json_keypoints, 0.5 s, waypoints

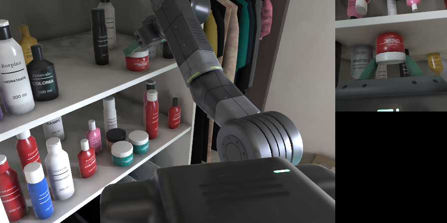R 296 562 1545, 0 79 -62, -100 0 0, 65. Camera -272 -6 1796, 68 54 -50, 63 -77 3
{"arm": {"points": [295.3, 467.1, 1618.6, 338.2, 561.6, 1544.9, 253.4, 561.8, 1544.5]}}

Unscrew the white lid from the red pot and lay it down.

{"arm": {"points": [340.8, 482.6, 1612.1, 331.6, 582.4, 1536.1, 264.8, 547.9, 1536.1]}}
